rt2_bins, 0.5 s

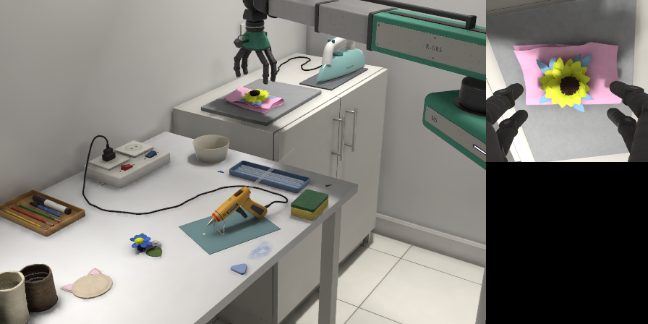R 378 -787 910, 0 0 -100, 55 -84 0, 101, tips 18 -59 147, 18 58 146, -18 59 147, -18 -59 147. Camera 931 1190 1555, -22 -88 -42, -97 26 -2

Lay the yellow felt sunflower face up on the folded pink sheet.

0 128 128 148 128 128 128 50 128 128 128 128 128 128 128 128 128 128 128 128
